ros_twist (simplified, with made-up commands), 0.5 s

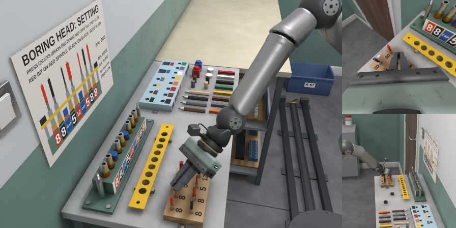R 641 334 890, 54 54 -64, 71 -70 0, 6. Base. Camera 527 861 1515, 19 -79 -59, -97 -22 -2

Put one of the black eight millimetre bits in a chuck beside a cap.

twist: {linear: {x: 0.049, y: -0.009, z: 0.073}, angular: {x: 0.00, y: 0.00, z: -0.06}}
gripper: {position: 0.000}
cmd_vel: {linear: {x: 0.000, y: 0.000}, angular: {z: 0.000}}
